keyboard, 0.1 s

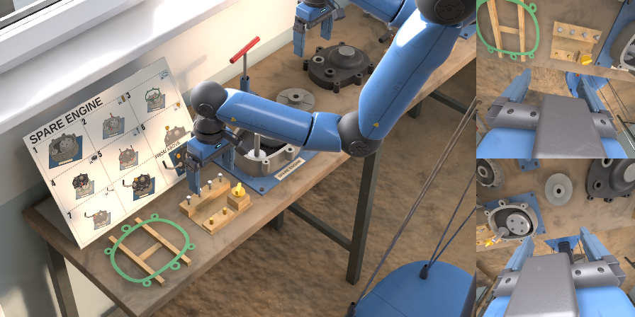R 188 1144 1611, 0 100 0, 71 0 71, 94. L -64 1220 1207, 0 100 0, 71 0 71, 94. Base. Camera 1402, 0 70 72, 100 0 0

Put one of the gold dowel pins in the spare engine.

B 11 4 1.6
